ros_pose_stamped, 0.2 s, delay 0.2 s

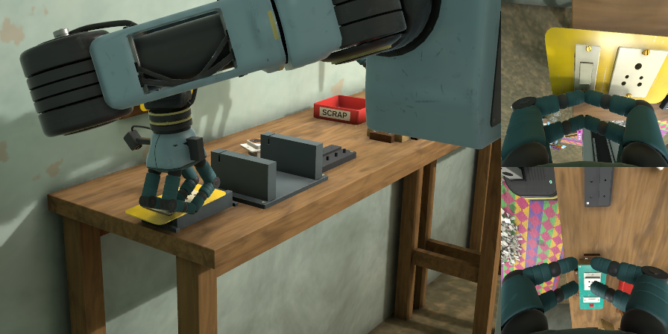R 394 -432 144, 0 0 -100, 100 0 0, 14, tips 19 -15 109, 19 15 109, -19 15 109, -19 -15 110. L 398 145 26, -10 -5 -99, 5 -100 5, 0, tips 19 6 109, 19 -6 108, -19 -5 108, -19 5 107. Base. Camera -313 898 434, 59 -75 -31, -79 -62 0
right_pose: {position: {x: 0.3935, y: -0.4320, z: 0.1438}, orientation: {x: 0.707, y: 0.708, z: -0.001, w: 0.002}}
right_gripper: {position: 0.0138}
right_thumb: {thumb_x: 0.0186, thumb_y: -0.0150, thumb_z: 0.1093}
right_index: {index_x: 0.0186, index_y: 0.0149, index_z: 0.1093}
right_middle: {middle_x: -0.0186, middle_y: 0.0151, middle_z: 0.1092}
right_ring: {ring_x: -0.0186, ring_y: -0.0154, ring_z: 0.1095}
left_pose: {position: {x: 0.3982, y: 0.1452, z: 0.0256}, orientation: {x: 0.998, y: 0.025, z: -0.050, w: 0.025}}
left_gripper: {position: 0.0000}
left_thumb: {thumb_x: 0.0186, thumb_y: 0.0057, thumb_z: 0.1085}
left_index: {index_x: 0.0186, index_y: -0.0064, index_z: 0.1081}
left_middle: {middle_x: -0.0186, middle_y: -0.0048, middle_z: 0.1076}
left_ring: {ring_x: -0.0186, ring_y: 0.0048, ring_z: 0.1072}
base: {forward: 0.0000, left: 0.0000, turn_left: 0.000}

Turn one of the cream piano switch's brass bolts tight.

right_pose: {position: {x: 0.3937, y: -0.4323, z: 0.1436}, orientation: {x: 0.707, y: 0.708, z: 0.000, w: 0.002}}
right_gripper: {position: 0.0134}
right_thumb: {thumb_x: 0.0186, thumb_y: -0.0150, thumb_z: 0.1092}
right_index: {index_x: 0.0186, index_y: 0.0150, index_z: 0.1092}
right_middle: {middle_x: -0.0186, middle_y: 0.0156, middle_z: 0.1094}
right_ring: {ring_x: -0.0186, ring_y: -0.0154, ring_z: 0.1096}
left_pose: {position: {x: 0.4001, y: 0.1532, z: 0.0250}, orientation: {x: 0.975, y: -0.216, z: -0.045, w: -0.010}}
left_thumb: {thumb_x: 0.0186, thumb_y: -0.0052, thumb_z: 0.0991}
left_index: {index_x: 0.0186, index_y: 0.0095, index_z: 0.0935}
left_middle: {middle_x: -0.0186, middle_y: 0.0100, middle_z: 0.0939}
left_ring: {ring_x: -0.0186, ring_y: -0.0098, ring_z: 0.0935}
base: {forward: 0.0000, left: -0.0001, turn_left: 0.000}
